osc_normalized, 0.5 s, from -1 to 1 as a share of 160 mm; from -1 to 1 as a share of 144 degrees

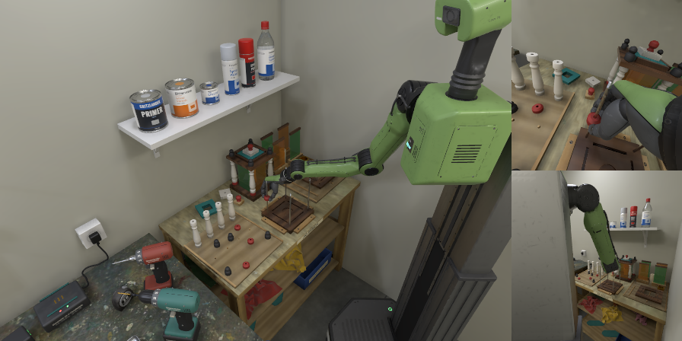R 547 -349 119, 25 18 -95, 68 -73 4, 19, tips 15 31 124, 24 65 126, 6 63 124, -10 38 58. Base. Camera 496 755 1067, 7 -81 -58, -100 -5 -5

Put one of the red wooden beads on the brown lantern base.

[-0.001, 0.002, -0.416, 0.001, -0.003, 0.018, 0.92, 0.000, 0.000, 0.000, 0.000, 0.000, 0.000, 0.000, 0.000, 0.000, 0.000, 0.000, 0.000, 0.000, 0.000, 0.000]
